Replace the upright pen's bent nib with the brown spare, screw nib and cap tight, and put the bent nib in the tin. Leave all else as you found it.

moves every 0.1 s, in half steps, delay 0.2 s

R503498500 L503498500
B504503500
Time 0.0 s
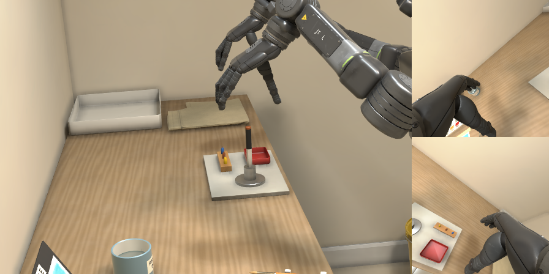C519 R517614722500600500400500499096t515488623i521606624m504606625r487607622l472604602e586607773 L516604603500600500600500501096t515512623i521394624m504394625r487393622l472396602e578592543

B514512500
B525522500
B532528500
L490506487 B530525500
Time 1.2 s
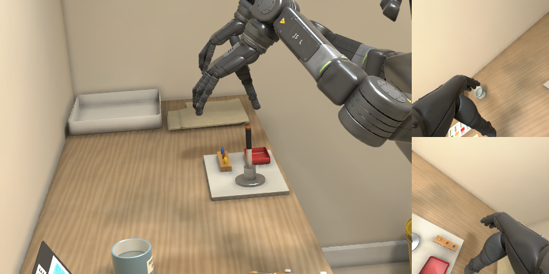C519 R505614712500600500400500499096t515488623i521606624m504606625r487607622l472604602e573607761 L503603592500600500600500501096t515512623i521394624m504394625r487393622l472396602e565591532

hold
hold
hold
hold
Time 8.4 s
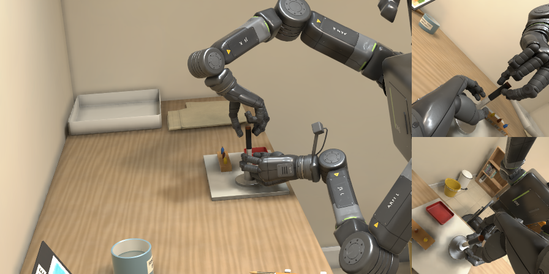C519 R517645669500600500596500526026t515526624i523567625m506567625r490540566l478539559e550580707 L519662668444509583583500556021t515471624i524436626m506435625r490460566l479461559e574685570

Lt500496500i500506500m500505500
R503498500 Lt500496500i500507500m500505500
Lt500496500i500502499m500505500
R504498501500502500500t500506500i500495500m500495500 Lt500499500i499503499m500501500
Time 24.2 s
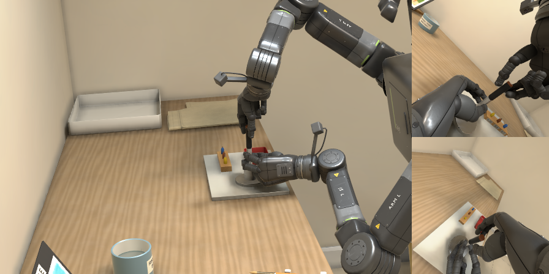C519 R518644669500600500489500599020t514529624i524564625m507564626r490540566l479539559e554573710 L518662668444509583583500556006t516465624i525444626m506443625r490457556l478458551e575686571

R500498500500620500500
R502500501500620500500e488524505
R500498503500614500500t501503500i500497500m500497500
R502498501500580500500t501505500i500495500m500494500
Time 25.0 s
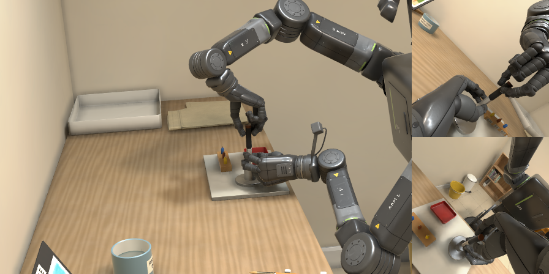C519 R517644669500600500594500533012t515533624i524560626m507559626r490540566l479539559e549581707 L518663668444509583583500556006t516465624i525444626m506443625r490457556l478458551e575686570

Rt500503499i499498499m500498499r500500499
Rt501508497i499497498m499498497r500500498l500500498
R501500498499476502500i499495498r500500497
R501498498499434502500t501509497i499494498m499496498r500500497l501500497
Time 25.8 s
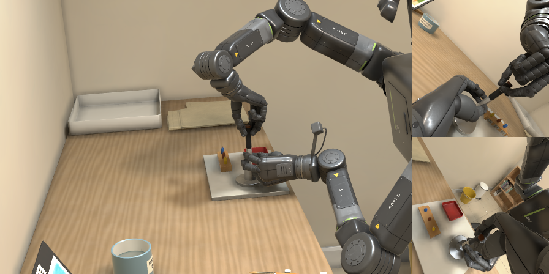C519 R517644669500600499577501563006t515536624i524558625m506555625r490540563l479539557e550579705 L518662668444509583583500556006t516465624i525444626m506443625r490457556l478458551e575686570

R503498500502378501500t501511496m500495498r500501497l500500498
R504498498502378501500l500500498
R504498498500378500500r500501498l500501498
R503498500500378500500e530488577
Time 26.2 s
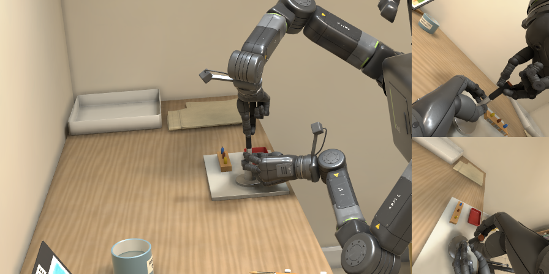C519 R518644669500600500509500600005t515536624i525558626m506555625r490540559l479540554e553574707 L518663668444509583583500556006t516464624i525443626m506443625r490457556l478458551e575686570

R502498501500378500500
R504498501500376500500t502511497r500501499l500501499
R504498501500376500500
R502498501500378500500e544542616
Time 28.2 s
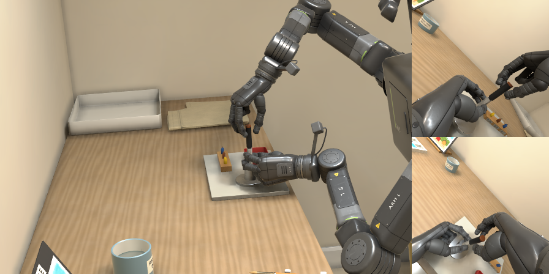C519 R518644670501600500403501475020t515529625i524564626m506564625r490541559l478541553e570584749 L518662668444509583583500556006t515465624i523444626m505443625r490457556l478458551e575686570

R503498500502512501500t500501500i500492499m500494500
R503498500502510501500t500504499i500496499m500497499
R501498498500510500500t501509497i499496499m499496498r500500498l500500498e499488489
R503498497500492500500t502515495i498496498m499496497r500500497
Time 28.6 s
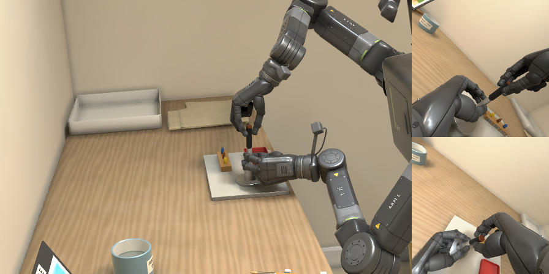C519 R518644669500600500400500503008t515534625i524557626m507558626r490541566l479539559e567580743 L518662668444509583583500556006t515465624i523444626m505443625r490457556l478458551e575686570

R501498498500458500500l501500497
R503498500500428500500i498494497m500494497r500500497l501501497
R503498503500414500500i499493497r500500497
R502498501500412500500t501511497l500500498
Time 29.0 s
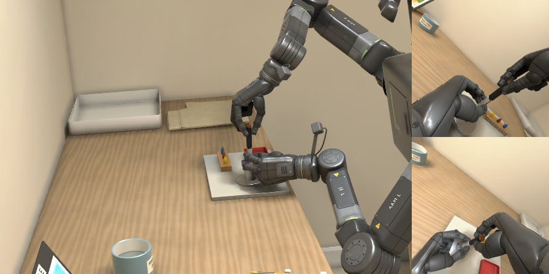C519 R518644669500600500400500497006t515536624i524556626m506558625r490541563l479539557e568580744 L518662668444509583583500556006t515465624i523444626m505443625r490457556l478458551e575686570

R500498500500412500500i499493498r500500497l500500498e518544541
R498494499500424500500
R501488498499454502500t501512496i498494498r500501497l500501498
R503480497
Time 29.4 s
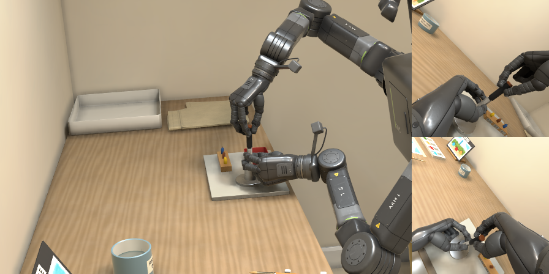C519 R518644670501600500417501444005t515536624i524556625m506557625r490541560l479540554e572589754 L518662668444509583583500556006t515465624i523444626m505443625r490457556l478458551e575686570

R504468498
R501458498r500501498l500501498
R501454498
R501456498
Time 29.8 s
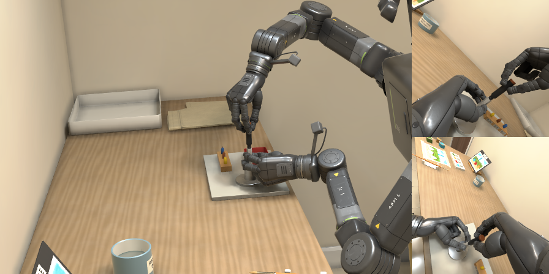C519 R518641669500600499430500428005t515536624i524556626m506557625r490541558l478541553e573591756 L518662668444509583583500556006t515465624i523444626m505443625r490457556l478458551e575686570

R503458497e505480494
R503466500
R503476497
R501486498
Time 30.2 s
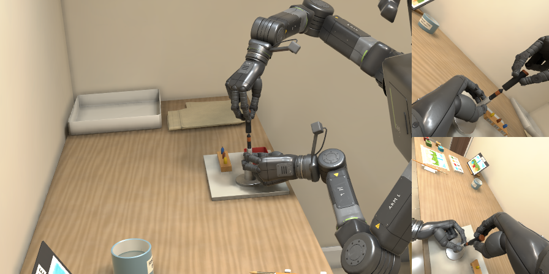C519 R518633670500600499430500429005t515536624i524556626m506557625r490542556l478542551e574588755 L518662668444509583583500556006t515465624i523444626m505443625r490457556l478458551e575686570

hold
hold
hold
R508496509500510500500 Lt502479493m500508497
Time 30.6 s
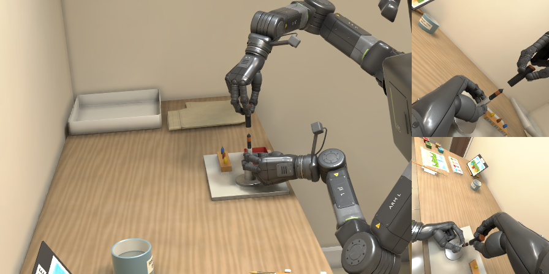C519 R518630670500600500430500429005t515536624i524556626m506557625r490542556l478542551e574587755 L518662668444509583583500556006t515465624i523444626m505443625r490457556l478458551e575686570

R515496525500524500500
R528496554502546501500
R537502574502566501500
R539522579500578500500e557500534
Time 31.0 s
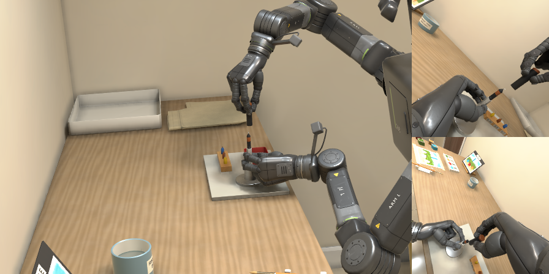C519 R519630673500600499423500436005t515536624i524556626m506557625r490542556l478542551e576587756 L518662668444509583583500556006t515465624i523444626m505443626r490457556l478458551e575686570

R535550568500582500500
R523578542501582498500
R510594519501582498500
R503604503501580498500
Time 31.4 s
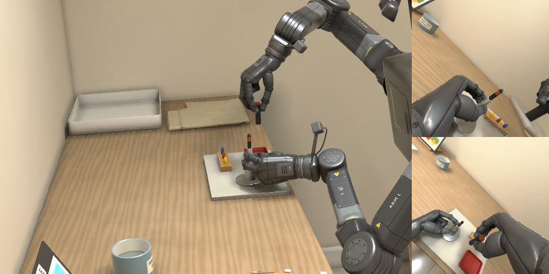C519 R526636687499600499402499479005t515536624i524556626m506557625r490542556l478542551e586587763 L518662668444509583583500556006t515465624i523444626m505443626r490457556l478458551e575686570

R500604497500574500500e420488437
R501596496502550501500t499510497i499496499r499501500
R501580498t499511496
R503560500t499510497
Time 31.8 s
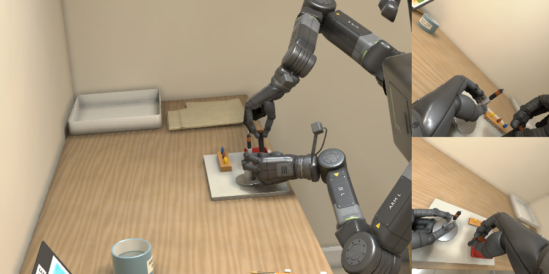C519 R526655688500600500404500529005t516536624i524555625m506558625r490542556l478542551e576586755 L518662668444509583583500556006t515465624i523444626m505443626r490457556l478458551e575686570

R503538500t499508498i499497499m500495498
R503520497
R503512497
R501510498t500509497
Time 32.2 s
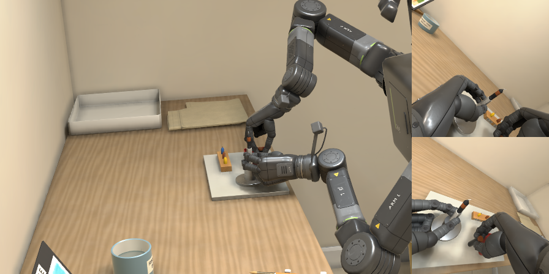C519 R527666688500600500406500533006t515536625i524555626m506558625r489543556l478542551e569589752 L518662668444509583583500556006t515465624i523444626m505443626r490457556l478458551e575686570

R503508500t500507498m500496499
R503508500t500502500i500499500m500499500
Rt500499500i500501500m500501500 Lt501479492i499513495m500509495
Rt500499500i500502500m500502500
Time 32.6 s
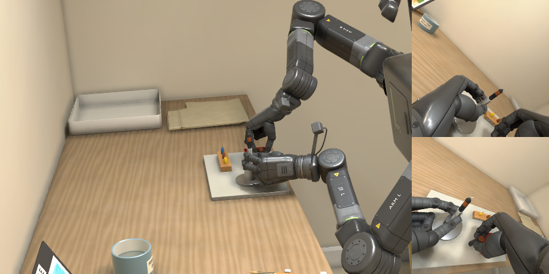C519 R527667688499600500406499533006t515535625i524555625m506558625r489543556l478542551e568590751 L518662668444509583583500556006t515465624i523444626m505443626r490457556l478458551e575686570

Rt500499500i500503500m500502500
Rt500498500i500503500m500503500 Li497511496
Rt500495500i500507500m500506500r500499501l500499501
Rt500493500i500510500m500508500r500500503
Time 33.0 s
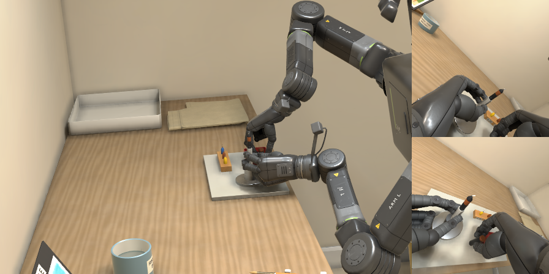C519 R527668688500600500406500533010t514533625i524557626m506560625r489543556l478542551e567591751 L518662668444509583583500556006t515465624i526444626m506444625r490457556l478458551e575686570

Rm500505500r500499504l501498505
Rr501497504l501499504
Rt501499499i500501500r500498506l501498504
Rr500499505l501499503
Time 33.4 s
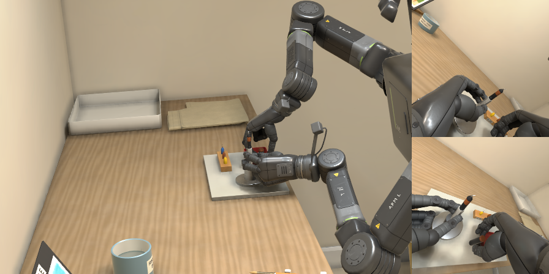C519 R527668688500600500406500533025t514527625i524567626m506567625r490542559l478540554e567591751 L518662668444509583583500556006t515465624i525444626m506443625r490457556l478458551e575686570

hold
Rr500500502l501500502 Lt502479492i497512495
hold
Rr500500501l500500501
Rl500500501
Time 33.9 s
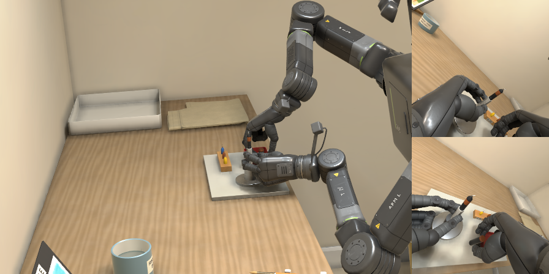C519 R527668688500600500406500533026t515526624i524567626m506567625r490540565l479539558e567591751 L518662668444509583583500556006t515465624i525444626m506443625r490457556l478458551e575686570

R501498498
R501488498
R501470498
R501454498
R501454498
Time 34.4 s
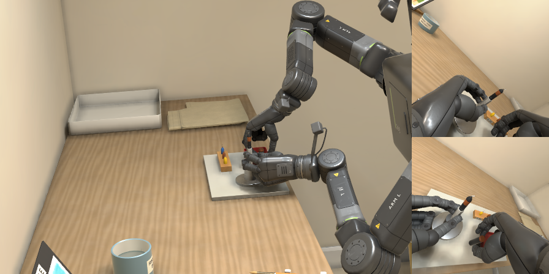C519 R527667688500600500406500533026t515526624i524567626m506567625r490540566l479538559e568591751 L518662668444509583583500556006t515465624i525444626m506443625r490457556l478458551e575686570

R503462497i500499500m500499500
R503472497t500505499i500497499m500497499r500500499l500501499e510484500
R503472497500506500500t500501500i500498500m500498500r500500501l500501500e507480495
R501464498500514500500t500502500m500499500r501500500e505476491
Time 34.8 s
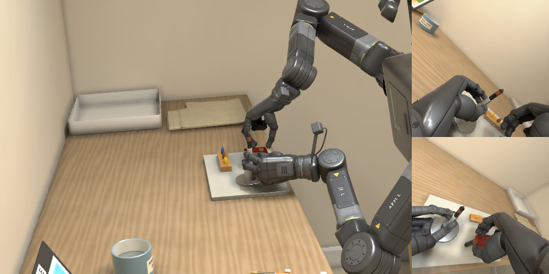C519 R527660688500600500406500533025t515526624i524567626m506567625r490540566l479538559e571588752 L518662668444509583583500556006t515465624i525444626m506443625r490457556l478458551e575686570

R501454498500532500500t500504499i500497499m500498499r500500499l501500499e495468475
R501450498500556500500t500499500i500499500m500499500r500500499l501500501e483458455
R503450497500574500500t500499500i500501500m500501500r499500500l500500501e473456439
R503452497500582500500t500498501r500500501e472458433
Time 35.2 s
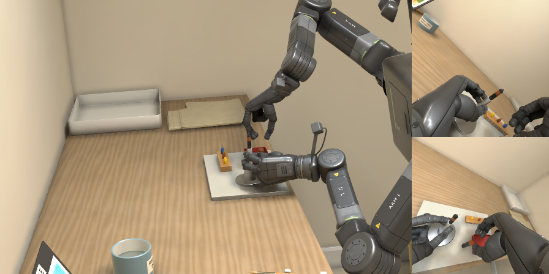C519 R527653688500600500411500546019t515530623i524564625m506564625r490540565l479539558e571583750 L518662668444509583583500556006t515465624i525444626m506443625r490457556l478458551e575686570

R501452496500582500500e476462434
R498450493500584500500e478464433
R496456486501582498500e481460425
R491460477501582498500e483458416
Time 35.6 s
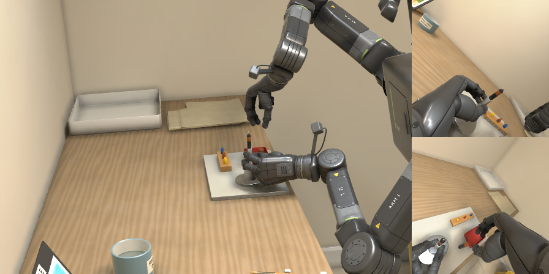C519 R527644688500600499446500584022t515528624i524565625m506566625r490540566l478539560e567575739 L518662668444509583583500556006t515465624i525444626m506443625r490457556l478458551e575686570

R487470469500582500500e477472414
R483480460500582500500e469492421
R482490459500582500500e466506425 Lt503479492i496513495m499508496
R480496458500584500500
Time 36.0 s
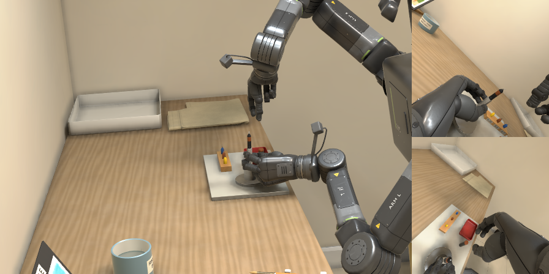C519 R524638683500600500498500600022t515528624i524566625m506566625r490540566l478539560e563568724 L518662668444509583583500556006t515465624i525444626m506443625r490457556l478458551e575686570

R480498458500582500500
R480500458500584500500
R482508459500582500500
R482518465500582500500
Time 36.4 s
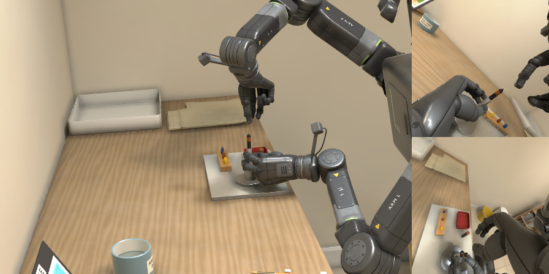C519 R520637676500600500550500587022t515528624i524566625m506566625r490540566l478539560e557570711 L518662668444509583583500556006t516465624i525444626m505443625r490457556l478458551e575686571

R487526474500578500500
R495530488499572502500
R501528496499558502500
R503520500499540502500e491520521
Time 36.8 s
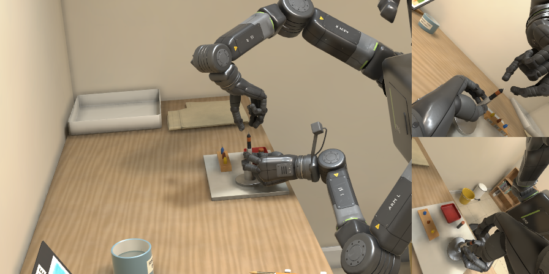C519 R517641669501600500587499550022t515528624i524566625m506566625r490540566l478539560e551577704 L518662668444509583583500556006t516465624i525444626m505443625r490457556l478458551e575686571

R503514500500522500500e491518514
R503512500
R501516498
R501516498
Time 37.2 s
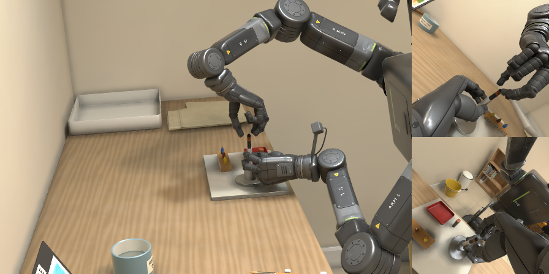C519 R517645669500600500596500527022t515528624i524566625m506566625r490540566l478539560e549580707 L518662668444509583583500556006t516465624i525444626m505443625r490457556l478458551e575686570

R502514501
hold
hold
hold
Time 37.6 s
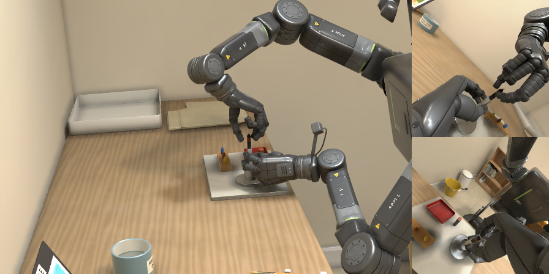C519 R517648669500600500596500527022t515528624i524566625m506566625r490540566l478539560e549582708 L518662668444509583583500556006t516465624i525444626m505443625r490457556l478458551e575686570

R501496498500504500500t500503500i500498500m500498500
R504496498500508500500t500505500i500495500m500496500
R503498500500510500500m500496500
R503498500500510500500t500504500i500495500m500496500
R501498498499508502500t500504500i500495500m500496500
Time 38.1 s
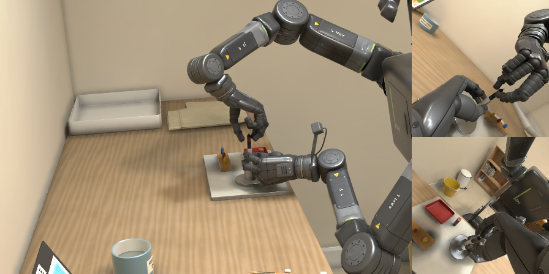C519 R517648669500600500597500524016t515532624i524563625m506563625r490540566l478539560e548582708 L518662668444509583583500556006t516465624i525444626m505443625r490457556l478458551e575686570

R501498498499508502500i500495500m500496500
R503498500500508500500t500504500i500495500m500495500
R503498500500502500500t500504500i500495500m500495500
R503498500500464500500t500504500i500499500m500495500
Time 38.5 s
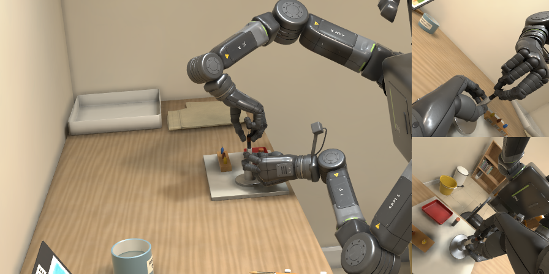C519 R517648669500600500598500519007t515536624i524557626m506558625r490540566l478539560e549582709 L518662668444509583583500556006t516465624i525444626m505443625r490457556l478458551e575686570

R503498497500422500500t500499500m500495500
R504498495502392501500t500503499i499497499m500499499e501488464
R504498495502384501500t500508497i499493498m500498498r500500498l501500498
R504496498502384501500t500513495i498491497m499498497r500500497
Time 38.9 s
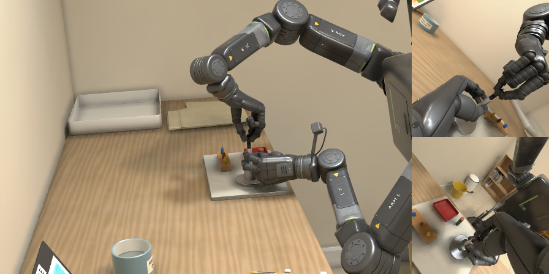C519 R517648669500600499589500546003t516537625i524556626m507554626r490540566l478539560e548582707 L518662668444509583583500556006t516465624i525444626m505443625r490457556l478458551e575686570

R504496498500384500500t500513495m499497498l501500497e515474504
R503496500500384500500m500496498r500500497
R506496499500384500500r500500497l501500497
R504498501500384500500r500500497e523478545
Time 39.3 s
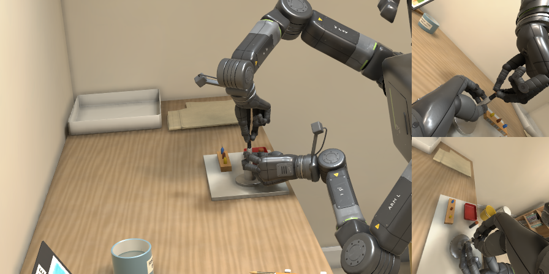C519 R517648669500600500532501595000t517541623i524554626m506553624r490540563l479539557e550578705 L518662668444509583583500556006t516465624i525444626m505443625r490457556l478458551e575686571

R504498501500384500500t499510497r500500497l500500498 Lt502479491i496514494
R504496501502384501500r500500497l500500498
R504496501502384501500
R502496501500384500500r500501498l500501498e538504596
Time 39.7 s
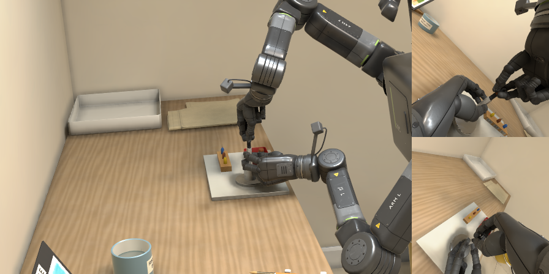C519 R518648669500600500459500591000t520542623i524555626m506550623r490540560l479539554e555574713 L518662668444509583583500556006t516465624i524444626m505443625r490457556l478458551e575685570

R502496501500384500500
R503496503500384500500
R503496503500384500500r499501499l500501499
R500496503500386500500e549552602
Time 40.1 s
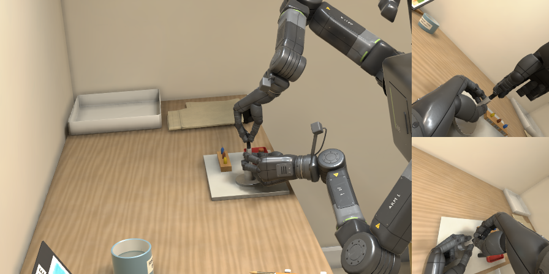C519 R518648669500600500407500537000t520542623i524555626m506550623r491541558l479540552e561575730 L518662668444509583583500556006t516465624i524444626m505443625r490457556l478458551e575686570

R500496503499388502500
R502496501499398502500r500501499l500501499
R500496500499404502500 Lt501479492
R498496499500422500500
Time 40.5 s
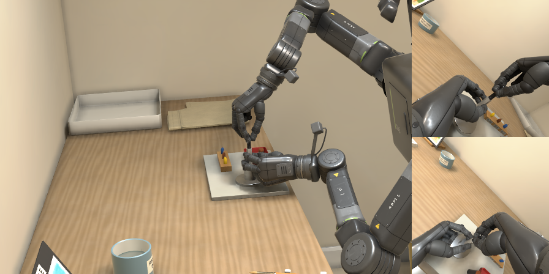C519 R518648670500600500406500465000t520542623i524555626m506550623r490541557l478541552e569584749 L518662668444509583583500556006t516465624i524444626m505443625r490457556l478458551e575686570

R498496499499452502500e504518511
hold
hold
hold
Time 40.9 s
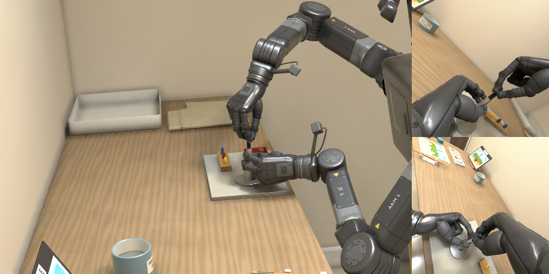C519 R518648670500600500430500429000t520542623i524555626m506550623r490542556l478542551e572592756 L518662668444509583583500556006t515465624i524444626m505443625r490457556l478458551e575686570

R501496498500504500500r500501500
R501496498500506500500t497505498i498495498m500501501r500501501l501499501
R503496497502508501500t496498500i499500499m500506502r500498503l501498505
R503496497502514501500t496492501i500505500m500510502r500498505
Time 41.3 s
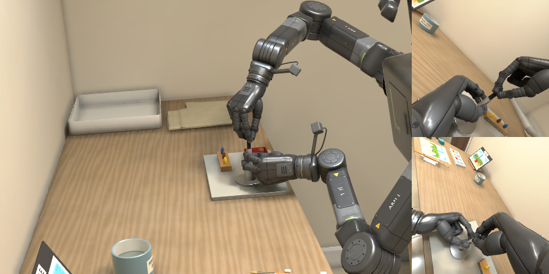C519 R518648670500600499429499430000t520542623i524555626m506550623r490542556l478542551e573591756 L518662668444509583583500556006t515465624i524444626m505443625r490457556l478458551e575686570

R503496497501540498500t496491501i500506500m500511502r500498508l501498507
R503496497501568498500t497491501m501510502l500499504e486474476
R504498495500590500500t499496500m500504500l500499503
R502498494500602500500m500501500r500500502
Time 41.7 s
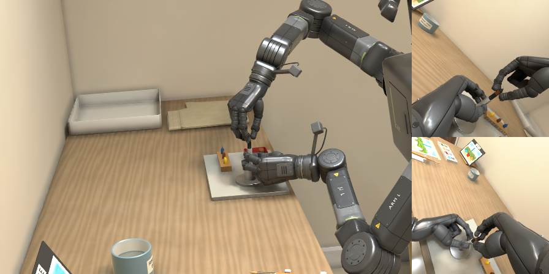C519 R518648670500600500418500443011t516534624i524560626m506560625r490540563l479539557e573589755 L518662668444509583583500556006t515465624i524444626m505443625r490457556l478458551e575686570

R501498496500612500500t500501500m500499500l500500501
R501498496500618500500e451442395
R501498496502620501500
R501496496502620501500
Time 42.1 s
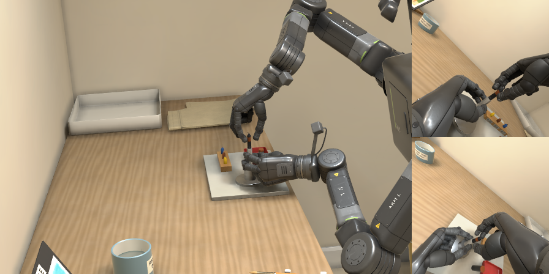C519 R518648670501600499400501506015t515532624i524562626m506562625r490540566l479539559e566582745 L518662668444509583583500556006t515465624i524444626m505443625r490457556l478458551e575686570

R503498497501620498500
R501500498501620498500e463490397
R501500498501620498500
R500498497500622500500
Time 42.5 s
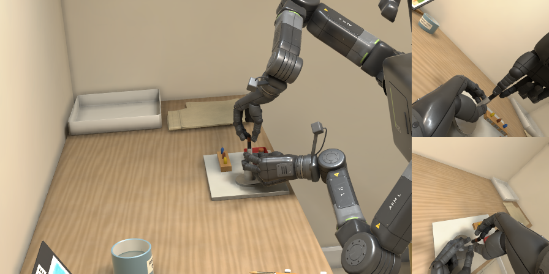C519 R518648669500600499433500574014t515533625i524562626m506562625r490540566l478539560e558575724 L518662668444509583583500556006t515465624i524444626m505443625r490457556l478458551e575686570

R500498497500620500500
R500498500500620500500e475524451
R500500500500618500500
R500498500500620500500
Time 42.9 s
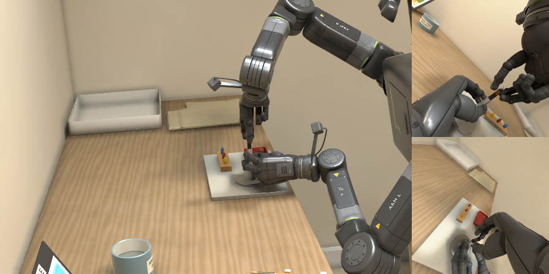C519 R518648669500600500505500600014t515533625i524562626m506562625r490540566l478539560e552577709 L518662668444509583583500556006t515465624i524444626m505443625r490457556l478458551e575686570

R499500502500618500500
R500498503500618500500
R500498503500604500500t500505500i500494500m500495500
R502498501500568500500
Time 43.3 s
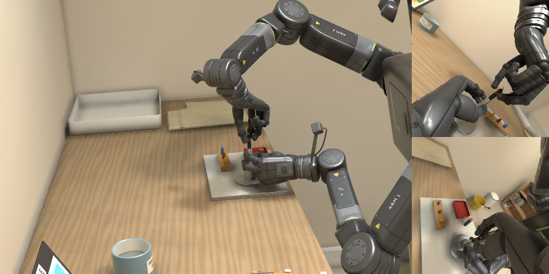C519 R517648669500600500574500567014t515533625i524562626m506562625r490540566l478539560e548582705 L518662668444509583583500556006t515465624i524444626m505443625r490457556l478458551e575686570

R502498501499532502500t500506500i500493500m500495500
R503498500499512502500t500505500i500493500m500494500
R503496500500508500500t500505500
R501498498500508500500t501503499i499497499m500498499
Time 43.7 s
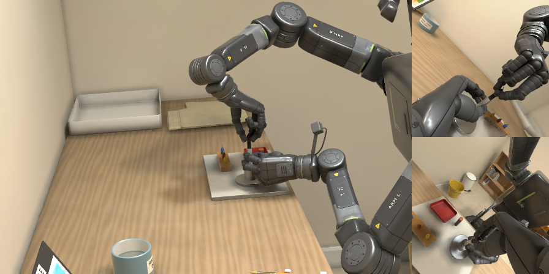C519 R517648669500600500595500532004t515538625i524556626m506557626r490540566l478539560e548584709 L518662668444509583583500556006t515465624i524444626m505443625r490457556l478458551e575686570

R501498498500490500500t501508497i498496498m499498498r500500498l501500498
R503498500500446500500t501511496i498496498m499497497r500500497
R504498498500402500500t501508497i500499498m500498498l501500497
R504498495500380500500t502508497i500500499m500497498r500500497l501500497e508480481 Lt501480493i497515494
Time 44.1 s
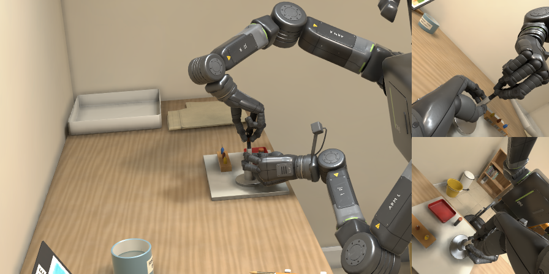C519 R517648669500600500594500533000t515538625i523552626m506555625r490540565l479539559e548585709 L518662668444509583583500556006t515465624i524444626m505443625r490457556l478458551e575686570

R504496495500374500500t502508497i500499498r500500497
R504496498502376501500t501508497i499496498r500500497l500500498
R504496498502376501500r500500497l500500498e522468521
R504496501500376500500m500496498l500500498e534452528
